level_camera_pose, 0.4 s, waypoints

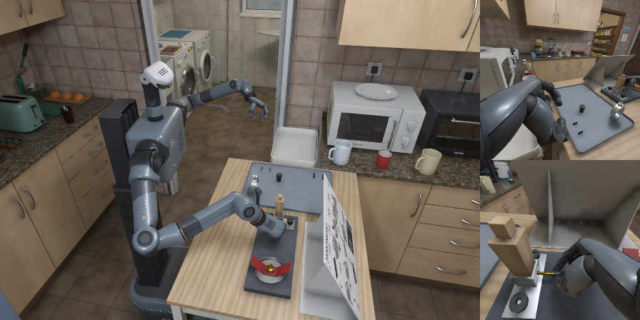R 142 951 902, 14 86 49, 87 12 -47, 1, tips 16 33 123, 24 56 125, 6 45 63, -14 43 56. L 93 783 1502, -9 75 -65, -95 13 28, 12, tips 17 -26 108, 26 -66 109, 6 -44 74, -13 -40 66. Base. Camera 1005, 0 56 83, 100 0 0
R536738476514586549587512453001t500500500i500500500m500500500r500500500 L523696626491575435405513528012t500500500i500500500m500500500r500500500 B500500500

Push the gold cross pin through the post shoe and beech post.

R536738478514586549587512453000t503508498i499492497 Lr500500499
